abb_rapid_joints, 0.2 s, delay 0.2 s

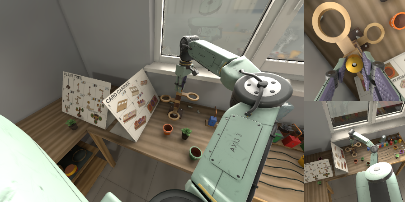R joints 18 117 -95 67 -63 96 161, 796 190 221, 0 0 -100, -93 36 0, 30. Torso joints 593. Base. Camera 228 45 573, 65 41 -64, 53 -85 0
MoveAbsJ [17.6,117.0,-94.8,67.4,-63.1,96.1,161.3], vmax, fine, tool0;
g_MoveTo 30.3;
Set_torso [593.1];
Set_base [0.0,0.0,0.0];

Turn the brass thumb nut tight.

MoveAbsJ [17.6,117.1,-94.8,67.4,-63.1,96.1,161.4], vmax, fine, tool0;
g_MoveTo 42.5;
Set_base [0.0,0.1,0.0];
